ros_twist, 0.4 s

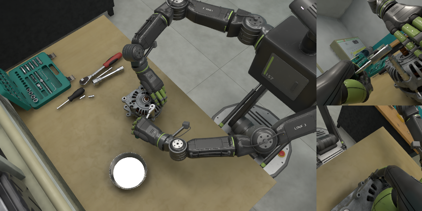R 444 -349 851, 4 -7 -100, -17 98 -8, 96, tips 13 -20 120, 21 97 126, 5 110 124, -13 118 114, -28 108 100. L 601 -267 859, 15 -62 -77, -18 75 -64, 0, tips 21 -65 106, 21 -43 63, 5 -40 64, -10 -37 58, -22 -36 55. Camera 855 181 1968, -30 -37 -88, -76 65 -1

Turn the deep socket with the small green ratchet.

right_twist: {linear: {x: 0.000, y: 0.000, z: 0.000}, angular: {x: 0.00, y: 0.00, z: 0.00}}
right_gripper: {position: 0.094}
right_thumb: {thumb_x: 0.000, thumb_y: 0.000, thumb_z: 0.000}
right_index: {index_x: 0.000, index_y: 0.000, index_z: 0.000}
right_middle: {middle_x: 0.000, middle_y: 0.000, middle_z: 0.000}
right_ring: {ring_x: 0.000, ring_y: 0.000, ring_z: 0.000}
right_little: {little_x: 0.000, little_y: 0.000, little_z: 0.000}
left_twist: {linear: {x: 0.001, y: 0.003, z: -0.005}, angular: {x: -0.03, y: 0.01, z: 0.00}}
left_gripper: {position: 0.000}
left_thumb: {thumb_x: 0.000, thumb_y: 0.000, thumb_z: 0.000}
left_index: {index_x: 0.000, index_y: 0.000, index_z: 0.000}
left_middle: {middle_x: 0.000, middle_y: 0.000, middle_z: 0.000}
left_ring: {ring_x: 0.000, ring_y: 0.000, ring_z: 0.000}
left_little: {little_x: 0.000, little_y: 0.000, little_z: 0.000}
